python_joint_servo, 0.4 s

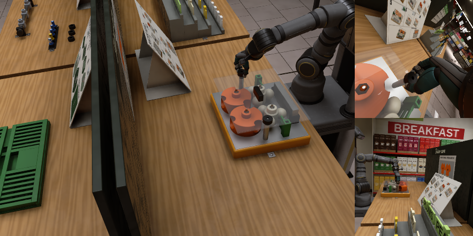R joints 47 -22 61 111 -17 80 91, 367 38 139, 0 1 -100, 22 -98 -1, 24, tips 12 22 104, 18 60 105, 3 57 106. Torso joints 394. Base. Camera 757 1114 949, -9 -74 -67, -98 19 -8
arm.servo_j([0.828, -0.389, 1.057, 1.933, -0.305, 1.401, 1.595])
arm.gripper.move(0.024)
arm.move_thumb(0.012, 0.022, 0.104)
arm.move_index(0.018, 0.060, 0.105)
arm.move_middle(0.003, 0.057, 0.106)
torso.move(0.394)
base.move(0.000, 0.000, 0.000)

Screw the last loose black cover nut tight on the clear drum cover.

arm.servo_j([1.623, -0.447, 1.679, 1.624, -0.110, 1.812, 2.078])
arm.gripper.move(0.009)
arm.move_thumb(0.016, 0.034, 0.101)
arm.move_index(0.017, 0.051, 0.103)
arm.move_middle(0.004, 0.051, 0.104)
torso.move(0.393)
